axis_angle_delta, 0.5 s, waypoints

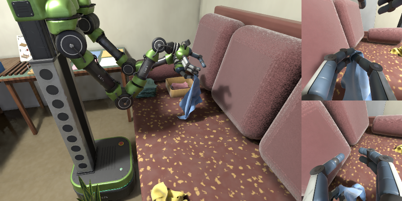R 655 -253 1094, 56 -68 -48, -82 -56 -15, 34, tips 0 -26 146, 12 25 147, -12 25 146. L 678 -153 995, 46 -87 -16, -88 -43 -20, 0, tips 0 5 145, 12 -2 147, -12 -1 146. Base. Camera 322 -1043 1454, 9 83 -55, 99 -14 -5

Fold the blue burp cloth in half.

right position: -2.1 -2.6 -3.1; rotation: -0.14 -0.12 0.98 20.6; gripper: 3.5; thumb: 0.0 0.0 0.0; index: 0.0 0.1 0.0; middle: 0.0 0.0 0.0
left position: -0.1 0.9 4.7; rotation: 0.75 -0.51 0.43 14.9; thumb: 0.0 -2.7 -1.7; index: 0.0 2.2 -1.2; middle: 0.0 2.0 -1.2
base: 0.0 0.0 0.0
